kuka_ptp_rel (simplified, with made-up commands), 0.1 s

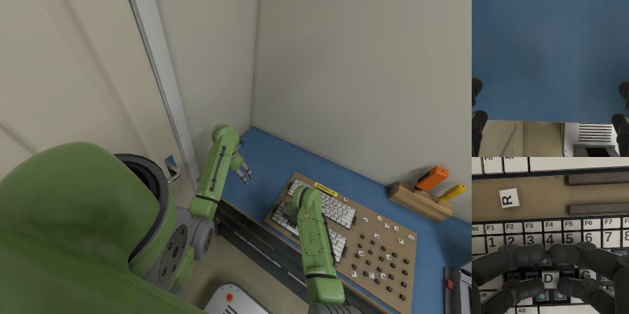R joints -31 -10 63 40 143 97 -86, 507 25 23, 22 -1 -97, -3 -100 0, 1, tips 18 -11 129, 18 6 128, -18 13 131, -18 -14 131. L joints 21 -27 80 56 46 -122 112, 489 332 134, 21 0 -98, 0 -100 0, 126, tips 18 74 147, 18 -74 147, -18 -74 147, -18 74 147. Torso joints 797. Base. Camera 96 47 791, 53 38 -75, 58 -81 0

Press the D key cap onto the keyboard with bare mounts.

R: PTP_REL {A1 0.00, A2 0.00, A3 -0.04, A4 0.01, A5 0.02, A6 -0.05, A7 0.03}
R: GRIP(14.9)
R: SET_thumb({thumb_x 0.0, thumb_y -1.8, thumb_z 0.7})
R: SET_index({index_x 0.0, index_y 3.2, index_z 1.1})
R: SET_middle({middle_x 0.0, middle_y 3.0, middle_z 1.0})
R: SET_ring({ring_x 0.0, ring_y -3.0, ring_z 1.0})
